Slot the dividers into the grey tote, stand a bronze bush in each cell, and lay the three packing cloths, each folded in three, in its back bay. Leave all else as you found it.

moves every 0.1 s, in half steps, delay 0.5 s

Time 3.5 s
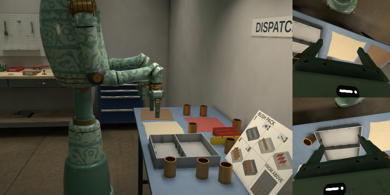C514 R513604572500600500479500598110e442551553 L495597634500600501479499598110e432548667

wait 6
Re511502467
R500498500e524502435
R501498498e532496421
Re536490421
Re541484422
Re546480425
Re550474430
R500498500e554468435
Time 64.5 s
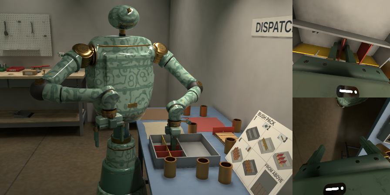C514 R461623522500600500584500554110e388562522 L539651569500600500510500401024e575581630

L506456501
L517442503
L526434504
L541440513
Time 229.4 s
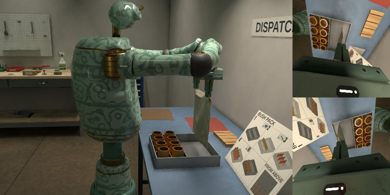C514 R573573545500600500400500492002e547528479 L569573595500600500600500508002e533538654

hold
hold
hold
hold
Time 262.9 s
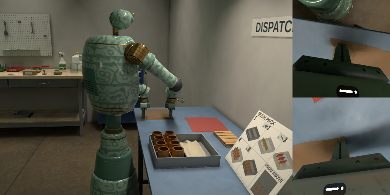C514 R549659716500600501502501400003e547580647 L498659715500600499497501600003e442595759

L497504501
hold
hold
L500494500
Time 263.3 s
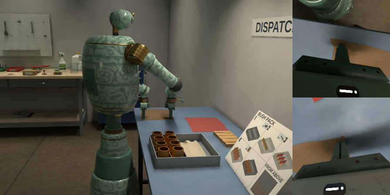C514 R549659716501600500502500400002e547580648 L498659715500600499497501600000e441595759

L499488502500500500514
L501486503500500500500
L502488504500500500523
L505492503
L504496505502500501505
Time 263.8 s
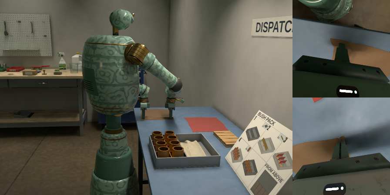C514 R549659716500600500502500400002e547580648 L498659715500600499497501600000e441595759

hold
L502500501
L500506500
L500512500
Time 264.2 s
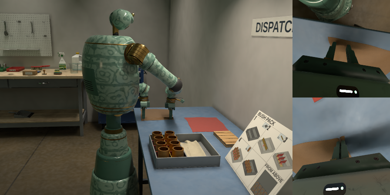C514 R549659716500600500502500400002e547580648 L498656715500600499497501600032e442595760

L500514500
L500512500
hold
L500502500
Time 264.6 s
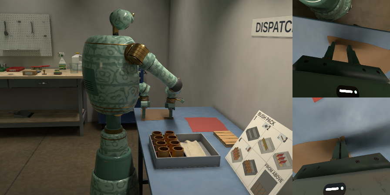C514 R549659716500600500502500400002e547580648 L499656716500600500497500600037e442594760

hold
hold
hold
hold
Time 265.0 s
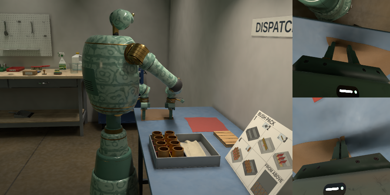C514 R549659716500600500502500400002e547580648 L499659716500600500497500600037e442595759

L502502501
hold
hold
hold
hold
L502504501
L502506501
L500506500
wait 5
L500506500497500501495
hold
L500506500500500500500
hold
L500506500500500500496
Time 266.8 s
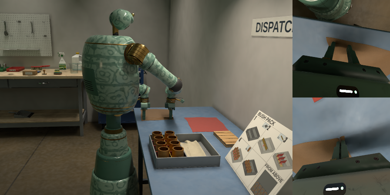C514 R549659716500600500502500400002e547580648 L499659716500600500497500600037e442595759

hold
L500506500499500502495
hold
L498506499498500499495
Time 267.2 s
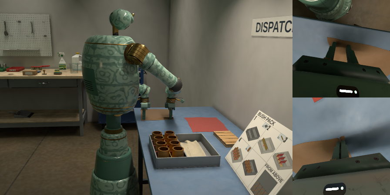C514 R549659716500600500502500400002e547580648 L499659716500600500497500600032e442595759

hold
L497506501499500502496
hold
L498506499499500502495
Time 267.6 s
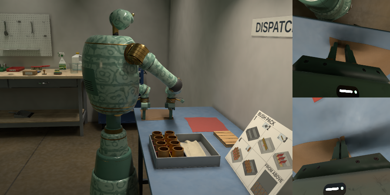C514 R549659716500600500502500400002e547580648 L499659716500600500497500600024e442595759

hold
L498506499500500500497
hold
L500506500500500500497
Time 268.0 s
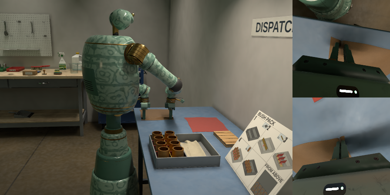C514 R549659716500600500502500400002e547580648 L499659716500600500497500600016e442595759

hold
hold
hold
hold
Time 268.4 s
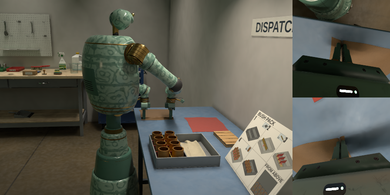C514 R549659716500600500502500400002e547580648 L499659716500600500498500600007e442595759

hold
hold
hold
hold
hold
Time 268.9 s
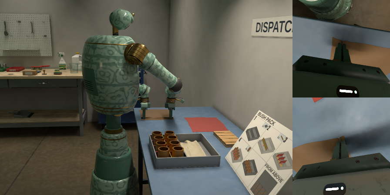C514 R549659716500600500502500400002e547580648 L499659716500600500498500600003e442595759

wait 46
L498504499500500500506
L498504496
L499504495500500500507
L500502493
L500502493499500502506
L501504491
L500502493500500500506
L498502492
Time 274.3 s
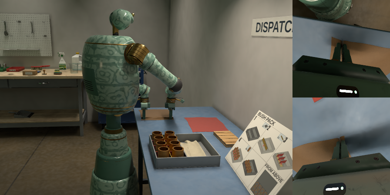C514 R549659716500600500502500400002e547580648 L499659715500600500497500600007e442595759

L500504493500500500506
L500502493
L500502493500500500506
L501502491
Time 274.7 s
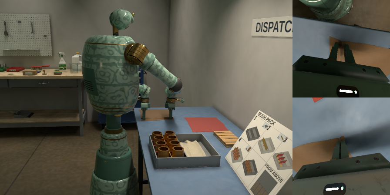C514 R549659716500600500502500400002e547580648 L499659714500600500498500600020e443595758

L500502493
hold
hold
hold
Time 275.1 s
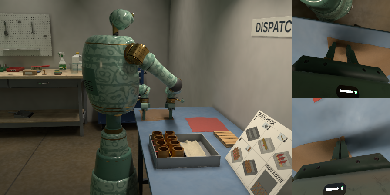C514 R549659716500600500502500400002e547580648 L499659712500600500498500600038e443596757

L500498500
L500496500
L499490497
L500486493
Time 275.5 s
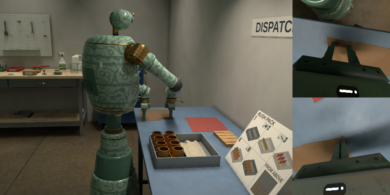C514 R549659716500600500502500400002e547580648 L499659711500600500498500600038e443596756

L500484488
L502484485
L501488487
L502492489
hold
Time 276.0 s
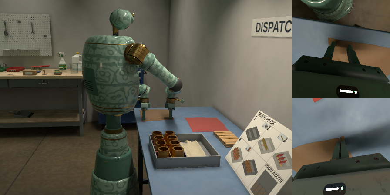C514 R549659716500600500502500400002e547580648 L499658711500600500498500600038e444596756

L499498497
hold
hold
L502502501
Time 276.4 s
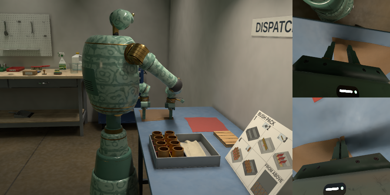C514 R549659716500600500502500400002e547580648 L499655708500600500498500600038e445596756

L503504502
L507506504
L506510506
L504512505
L501514503
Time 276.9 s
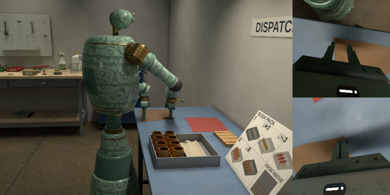C514 R549659716500600500502500400002e547580648 L499654708500600500498500600038e445596755

L502510501
L500508500
hold
hold
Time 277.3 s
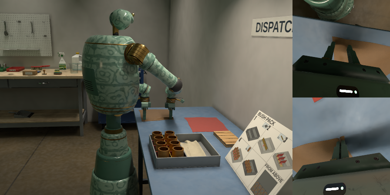C514 R549659716500600500502500400002e547580648 L500656708500600500498500600038e445596755

hold
hold
L502504501
L502506501
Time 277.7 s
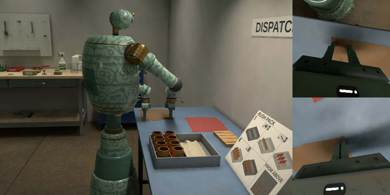C514 R549659716500600500502500400002e547580648 L500658709500600500498500600038e445596754

L500508500
L498508499
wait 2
L500506500
L499506502497500501494
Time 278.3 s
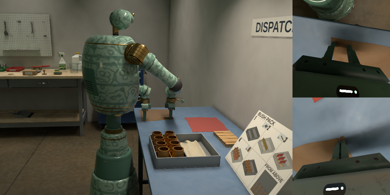C514 R549659716500600500502500400002e547580648 L500659709500600500498500600038e445596754

hold
L500506504500500500496
L499506506500500500500
L499506506500500500496
L498506508
L498506508500500500496
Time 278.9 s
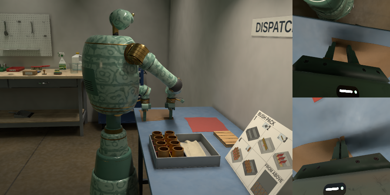C514 R549659716500600500502500400002e547580648 L500659709500600500498500600033e445596754

L499506509
L500506507500500500496
L499506509
L498506508500500500495
